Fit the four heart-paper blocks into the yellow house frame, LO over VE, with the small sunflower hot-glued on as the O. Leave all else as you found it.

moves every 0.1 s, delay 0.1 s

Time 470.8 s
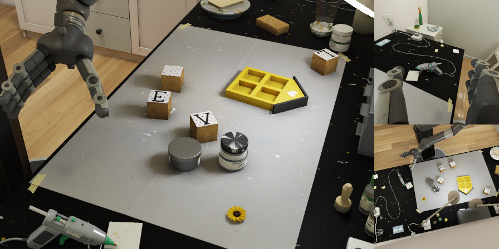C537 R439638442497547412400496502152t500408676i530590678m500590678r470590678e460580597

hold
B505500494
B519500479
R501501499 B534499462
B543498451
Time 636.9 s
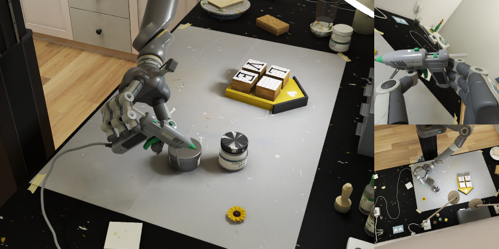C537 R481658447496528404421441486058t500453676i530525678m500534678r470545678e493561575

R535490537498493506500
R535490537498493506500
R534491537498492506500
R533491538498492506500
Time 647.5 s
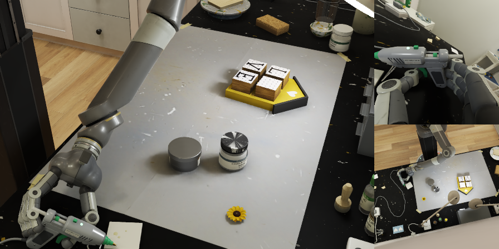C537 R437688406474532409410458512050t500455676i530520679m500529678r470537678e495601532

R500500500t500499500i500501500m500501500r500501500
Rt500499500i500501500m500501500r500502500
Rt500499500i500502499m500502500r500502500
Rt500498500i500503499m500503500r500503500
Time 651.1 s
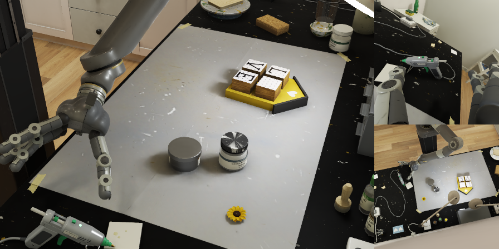C537 R443668424481540410406465504152t500409677i530622659m500590678r470622659e502575544

R502499500501500500500t500507499m500492500
R507497500503500499500t500511500m500488500
R516495500506500498500t500511499m500489499
R527493500509500497500t500509499m500490499
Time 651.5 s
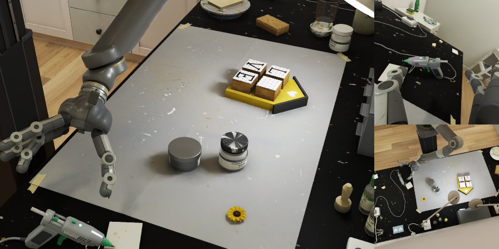C537 R445667424482543412406466503140t500417676i530624657m500580679r470624657e502572542

R537493500513500496500t500508500m500489500
R544494500516500496500t500507500m500488500
R548495500517500495500t500506500m500488500
R549497500518500495500t500507500m500488500
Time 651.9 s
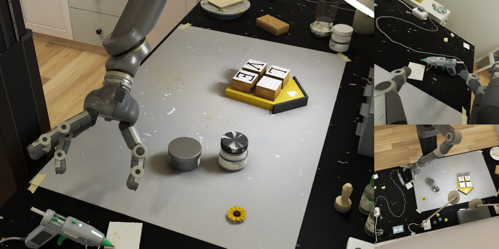C537 R463665425484561422404471497117t500426676i530625657m500566678r470624657e502548534

R549499499518499496500t500507500m500488500
R548500499518498496500t500508500m500488500
R548502499518498496500t500509500m500488498
R547503499518498496500t500509499m500488492
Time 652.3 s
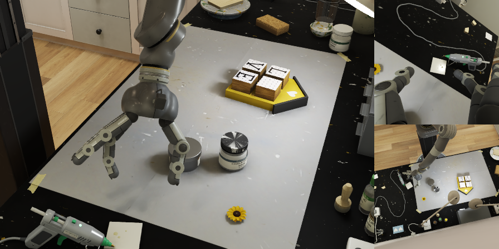C537 R484665425489580441403479488094t500434676i530625657m500552678r470624657e497529523

R547504499518497497500t500510500m500488487
R547505499518497497500t500510500m500489485
R546507500519497498500t500510500m500496493e491501464
R546508500519497498500t500509497m500497495
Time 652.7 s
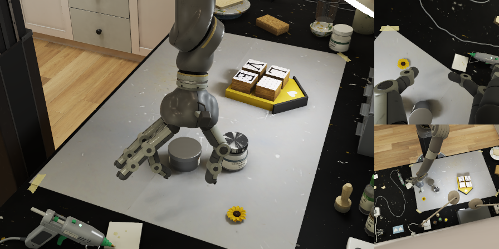C537 R506667426494593465403486480067t500445676i530625657m500535663r470624657e493525511

R544511499518497498500t500512490
R542514499517496498500t500512486
R537518500514496499500t500511488m500499499
R528522500511498499500t500507498i500498502m500494498r500498502
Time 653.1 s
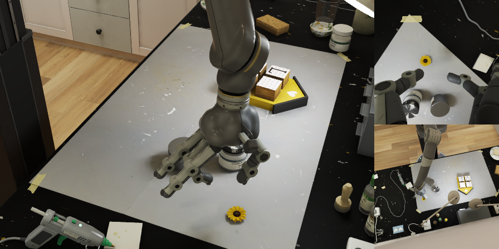C537 R525672426496599489404493472050t500460665i530625657m500533660r470624657e492532496

R518525501508499499500t500496504i500501500m500501500r500501500
R508527501504499499500t500499500m500502501
R503527501t500501495i500499500m500501500
R501524501t500505497i500496503m500492497r500497503
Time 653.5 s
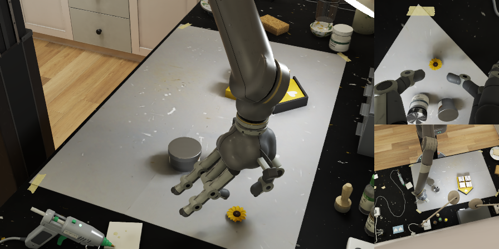C537 R532683427496600499405496469048t500462664i530625657m500533660r470625657e492546488

R500518500t500501496i500501499m500501500r500500499
R499512500i500503497r500501499
R499506500i500503497
Ri500505496
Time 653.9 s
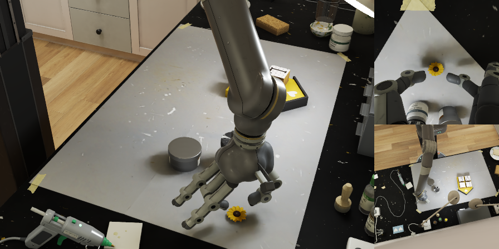C537 R531690427496600499405496470045t500464659i530619662m500532659r470624657e492553486

Ri500505496
hold
Ri500504496
hold
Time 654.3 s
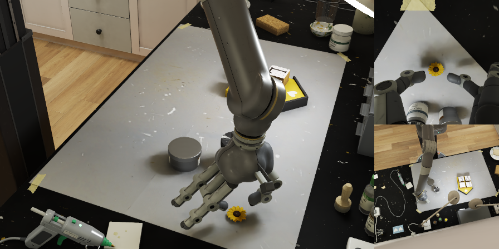C537 R532690427497600499405496470046t500464658i530623659m500533660r470625657e492553486

hold
R500504500
R500508500
R500510501
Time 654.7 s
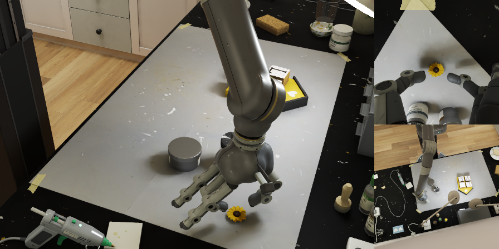C537 R532691427497600499405496470046t500464658i530625657m500533660r470625657e492554486

R500511501
R499511500
R500510499
R500508500
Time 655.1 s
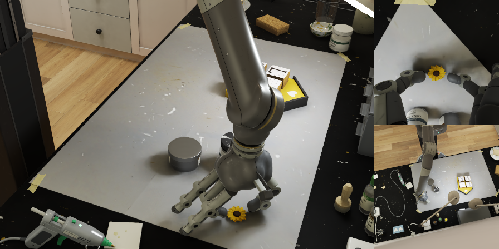C537 R532696427496600499405496470046t500464658i530625657m500533660r470625657e492558486

R500505500
R500502500
hold
hold
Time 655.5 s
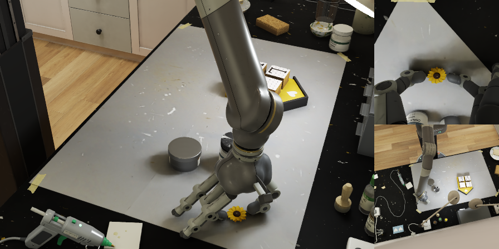C537 R532698427497600499405497470046t500464658i530625657m500533660r470625657e492560485

R500500500
R500499500t500503500m500496500
Rt500504500m500495500
hold
Rt500506500m500496500
Rt500502500i500498502m500499500r500498502
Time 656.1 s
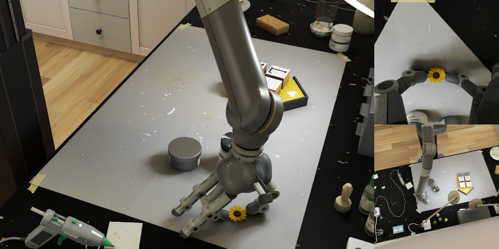C537 R532697427497600499405496470038t500467658i530625657m500529660r470625657e492560485

Ri500495505r500496503
Rt500501499i500494505m500498499r500496503
Rr500496503
Rr500495504
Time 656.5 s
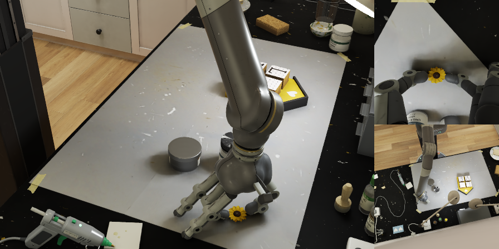C537 R532697427497600499405496470036t500469658i530619662m500529660r470620660e492560485

Ri500497502
hold
Rt500501500m500497500
R500499500t500503499i500495504m500494498r500495503
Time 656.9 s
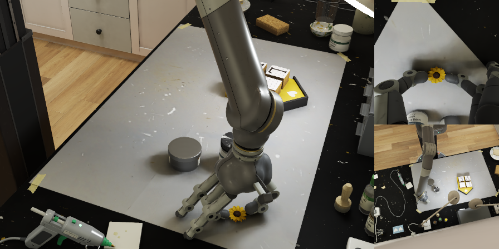C537 R532697427497600499405496470036t500469657i530616664m500528659r470616664e492560485

R500498500t500504499i500492505m500493498r500492505
R500498500t500504499i500492505r500492505
R500499500t500504499i500492505m500494498r500492505
R500498500t500503500i500492504m500497500r500492504
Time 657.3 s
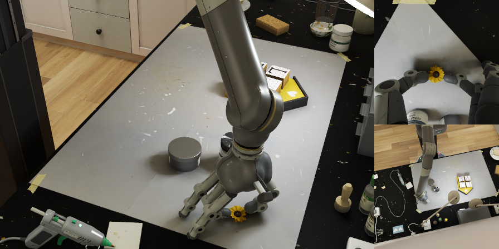C537 R532696427497600499405496470031t500471657i530608669m500525659r470608669e492559485

R500497500t500502500i500493504m500498500r500494504
R500497500i500499501m500499500r500499501
R499497500i500504498r500503498
R500496500i500506497r500505497
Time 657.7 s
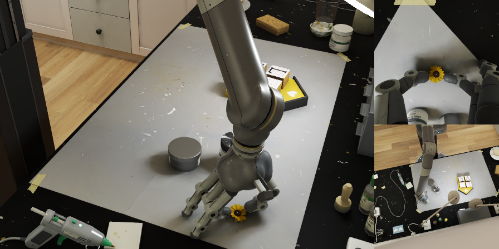C537 R532695427497600499405496470030t500472658i530603672m500525659r470603672e492558486

R500495500i500505497r500505497
R500493500t500501500i500504497r500505497
R500491500i500504497m500500501r500505497
R500488500t500500499i500505497r500506497
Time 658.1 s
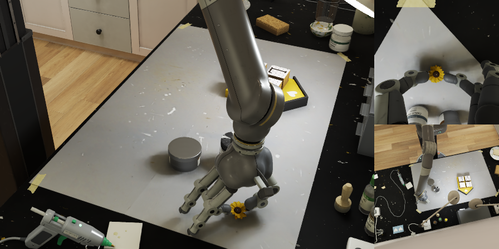C537 R532693427497600499405496470030t500472658i530609669m500525659r470609669e492556486

R500487500i500506496r500506496
R500492500t500501500i500506496r500504497
R500497500i500505497m500499499r500504497
Ri500504497r500504497
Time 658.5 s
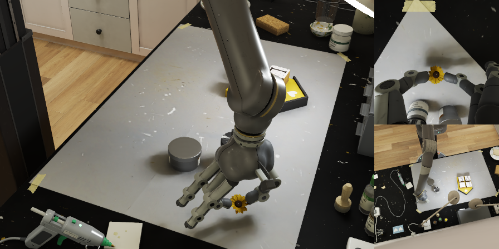C537 R532688427497600499405496470031t500472657i530616664m500526660r470616664e492552487

Ri500502498r500503497
R500500501i500502498r500502498
R501496504r500502498
R502491507i500502499
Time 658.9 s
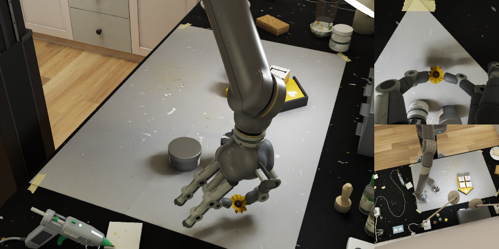C537 R532688427497600499405496470030t500472658i530619661m500526660r470619661e492552487

R504485515r500502499
R507480523
R510477532i500501499
R511477539r500501499
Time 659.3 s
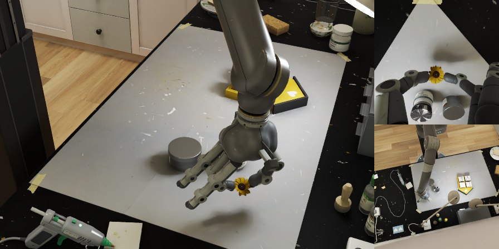C537 R534681435497600499405497470030t500472658i530621660m500526660r470622659e494545492

R512479543
R513481544
R513483545
R513485546
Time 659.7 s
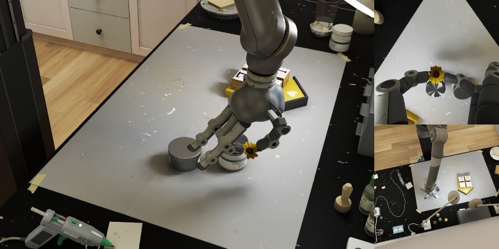C537 R539672454497600498405497470030t500472658i530620661m500526660r470621661e496533506

R514488547
R514489547e500487529
R514490548
R513492548
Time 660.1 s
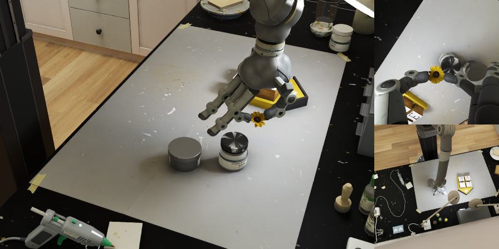C537 R545666475497600498405497470030t500472658i530620661m500526660r470621661e496527520

R514494548
R514495548
R514497547
R514498547
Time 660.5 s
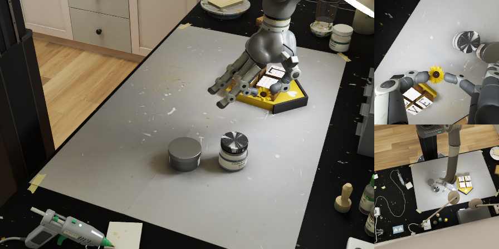C537 R551664497497600499405496470030t500472658i530620661m500526660r470621661e495524535

R514501547
R514503547
R513506546
R513509545
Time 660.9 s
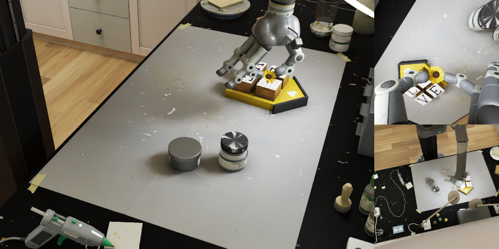C537 R557664518496600499405496470030t500472658i530620661m500526660r470621661e495526548

R511514540
R509518532
R506520521
R504520512
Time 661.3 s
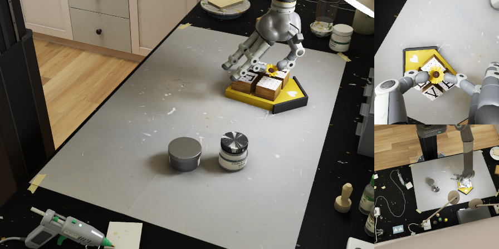C537 R561671535496600498405496470030t500472658i530620661m500526660r470621661e495533558

R502517505
R500513501
R500508499
R500505499r500502498
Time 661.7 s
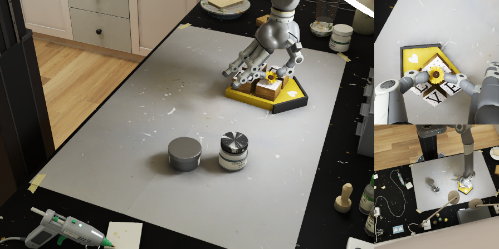C537 R562678537496600499405496470030t500472658i530620661m500526660r470621661e496540559

R500503500i500501499m500499500r500501499
R500502500t500499500i500501500m500501500r500501500
R500502500t500497500m500503500r500501499
Rt500496500i500501499m500504500
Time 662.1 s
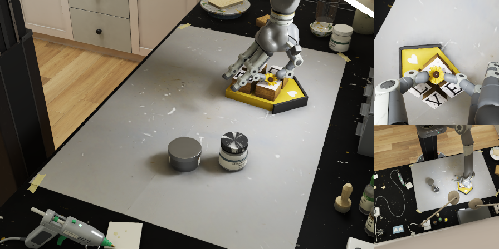C537 R562680537497600499405496470031t500472658i530619662m500526660r470620661e497541559

R500501499t500495500i500501500m500505500
R500501499t500493500i500502498m500506500r500502498
R500502500i500503498m500505500r500503497
Ri500503497r500503497
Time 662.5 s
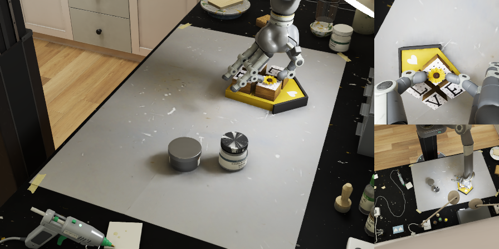C537 R562680537497600499405496470043t500466658i530620661m500532660r470621660e497542558

Ri500504496r500503498
hold
hold
R499498500t500498504i500501499m500503504
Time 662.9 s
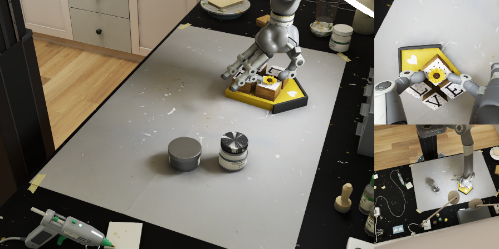C537 R562681537497600499405496470048t500463658i530624658m500534660r470625657e497542558

R500496500t500497505m500505507
R500495500t500497505
R500494500t500497504m500502504
R500491500t500496507m500503506
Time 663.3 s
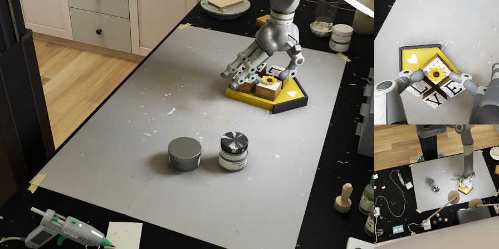C537 R562679537497600499405496470056t500460663i530624657m500539667r470625657e497541559

R500488500t500497504m500502503
R499485500t500493509m500509509
R500483500t500497503m500502503
R500484500t500491505m500508505
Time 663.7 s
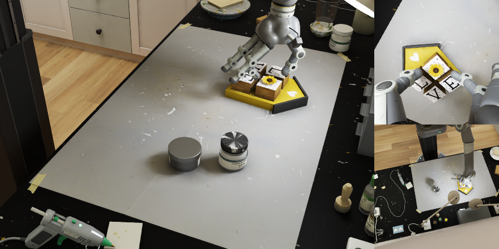C537 R562673537497600499405497470070t500453672i530624657m500547675r470625657e496537559

R500488500t500487503m500512503
R500492500
R500496499
R500498499m500502500
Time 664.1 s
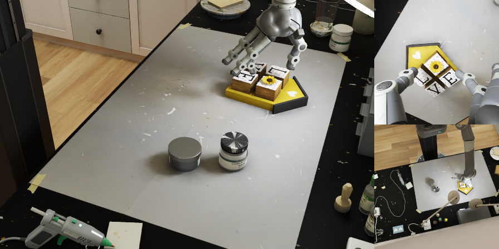C537 R562668537497600499405497470093t500441676i530624657m500558678r470625657e494533559

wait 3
Rt500498500m500502500
Rt500490502m500509501
Rt500479503m500521502
Rt500476501m500526500
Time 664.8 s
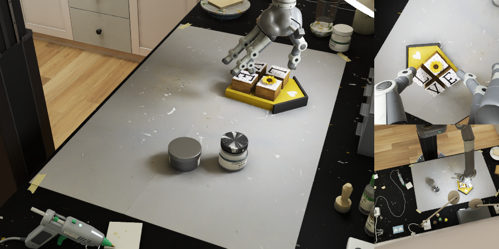C537 R562668537497600499405496470102t500437677i530624657m500562679r470625657e494533559

Rt500480499m500521498
hold
Rt500492498
hold
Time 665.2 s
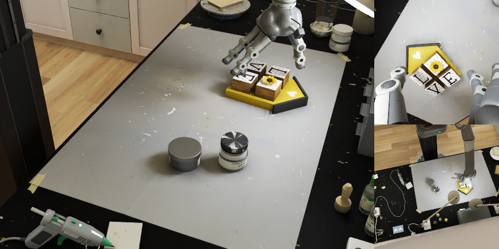C537 R562668537497600499405496470152t500412678i530624657m500589678r470625657e494533559

hold
R496498497t500507499m500491500
R492496492499501500500t500512500m500488500
R485492485497502500500m500489499
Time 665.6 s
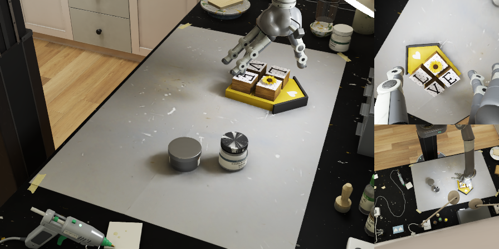C537 R561668536497600499405496470152t500410677i530624657m500587678r470625657e494532559

R478490477496502500500t500509499m500489499
R472490471496503501500t500508499m500488500
R468490466495504501500t500507499m500487500
R466491464494504501500t500507500m500487501e492481496
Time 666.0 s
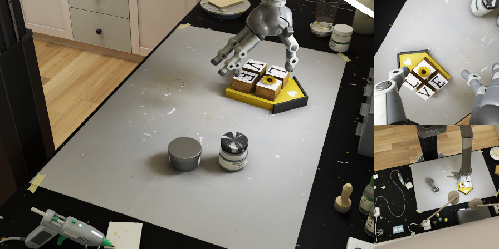C537 R552664527496600494404495473124t500423676i530624657m500571678r470625657e491525559

R465492465494503502500t500507500m500488500
R466494465494503502500t500508500m500488500
R466494464494504502500t500509500m500488500
R466494464494504502500t500510500m500488500
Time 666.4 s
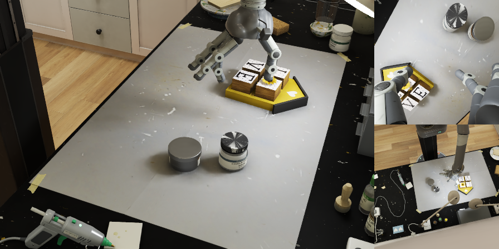C537 R537660510495599486403492479101t500431676i530624657m500555678r470625657e488517557

R465495464494503502500t500510500m500488500
R465496463494503502500t500510500m500489500
R465496464494504502500t500510500m500495500
R466497464494504502500t500510500m500496500
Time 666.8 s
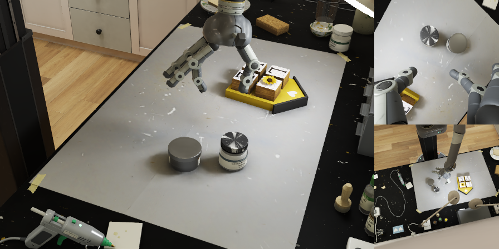C537 R522658493492597478402488485076t500442676i530624657m500541678r470625657e487513554

R466497465494503502500t500511500
R466497464494503502500t500512500
R466498464494503502500t500507500
R466498464494503503500t500502499i500499502m500494499r500499501e504501485
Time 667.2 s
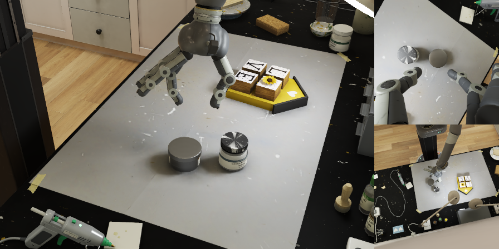C537 R506657477488595470402485491060t500454676i530624657m500537678r470625657e487512550

R466498464495503503500t500503500i500501500m500499500r500500499e504502483
R466499464495503502500t500503500i500499501m500497500r500499500e505505484
R465499464494504502500t500506499i500498502m500494499r500497503e506506483
R465499465494504503500t500501500i500500499m500501500r500501499
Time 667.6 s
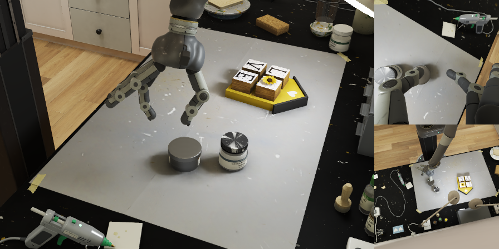C537 R491656460484591463402481497053t500458676i530624657m500535678r470623658e489513542

R466500464494503503500t500502500m500504500
R466501464494502502500i500502498
R466502464495503502500i500503497r500503497
R466502464495503503500i500503497r500503497
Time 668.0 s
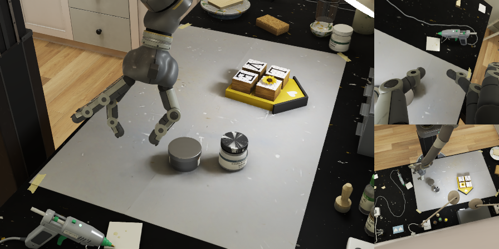C537 R476656444479587456403478504051t500461676i530621661m500535678r470620661e492516532

R466502464495503503500i500505496r500503497
R466503465495502503500i500505496
R467505466495502503500r500503497
R470506469495503502500i500502498r500503497
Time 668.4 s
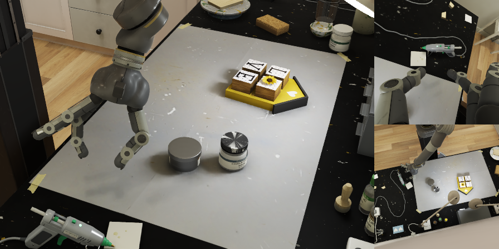C537 R461657427473583451404474509052t500461676i530623659m500536678r470618663e493521519

R476506474496502502500
R483505482497501502500
R490504490
R495502496r500506495
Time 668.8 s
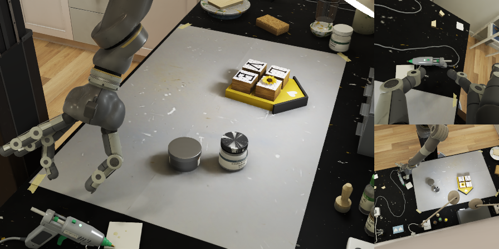C537 R450660415469579447405472514052t500461676i530625657m500536678r470616665e494527508

R499500499499500500500
hold
Rr500505496
Rr500505496
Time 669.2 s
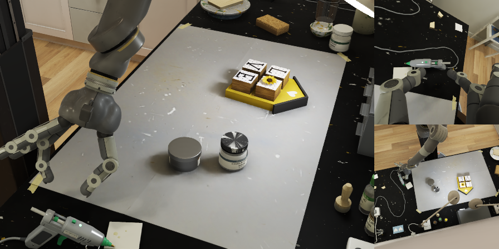C537 R449660414469579447405472514052t500461676i530625657m500536678r470618663e494528507

Rr500505496
Rr500504496
hold
Rr500503497
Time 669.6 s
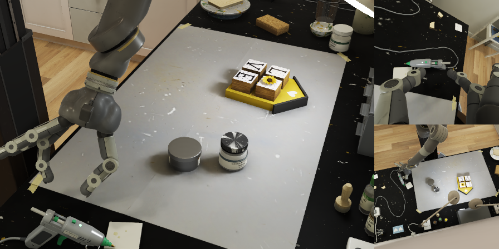C537 R449660414469578447405472514052t500461676i530625657m500536678r470623659e494528507

R499502496
R499504492r500505496
R499505487500499500500
R498507483500498500500r500502498
